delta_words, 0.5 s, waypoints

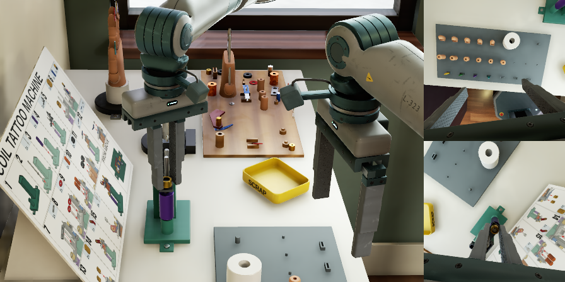R -67 647 986, 0 100 0, -87 0 -50, 22. L 188 590 803, 0 100 0, -26 0 97, 128. Base. Camera 767, 1 50 86, 100 -1 0

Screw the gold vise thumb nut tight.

R left 1 cw 18 close 7 L right 0 B500500500
